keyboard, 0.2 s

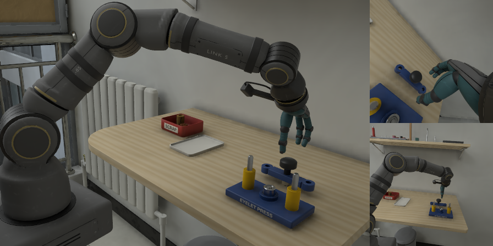R 245 282 716, -1 100 0, 74 1 67, 60, tips 13 2 105, 18 75 105, 4 75 105. Base. Camera 1255, 1 32 95, 100 -2 0

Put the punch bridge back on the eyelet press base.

> d4 f14 w22 x1 thumb 0 1 0
